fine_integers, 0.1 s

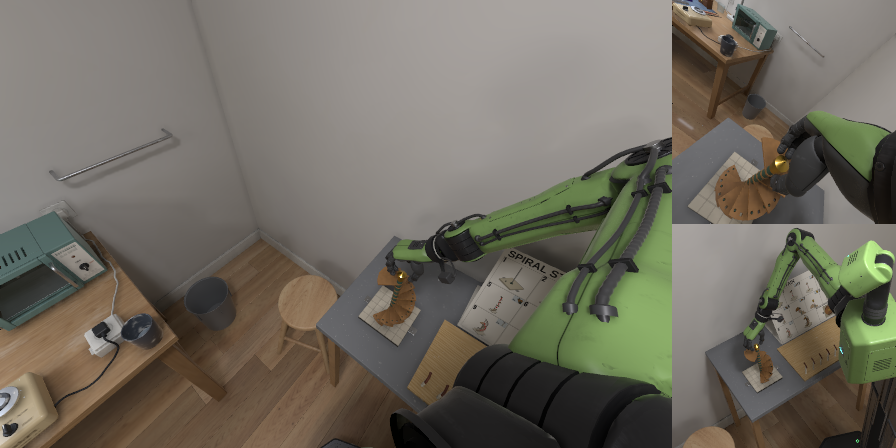R 397 -393 242, 0 -4 -100, 90 43 -2, 32, tips 15 23 124, 24 70 125, 6 71 126, -10 40 66. Base. Head -29 46. Camera 121 -39 860, 61 -33 -72, -48 -88 0
39668,-39326,24227,16625,26450,-513,3234,1504,2307,12418,2350,7024,12505,632,7059,12567,-975,4048,6595,0,0,0,-4986,8007

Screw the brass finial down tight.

39672,-39357,24308,16159,26733,-504,3246,1556,2284,12419,2354,7030,12504,622,7100,12533,-973,4048,6605,3,0,5,-4982,8008
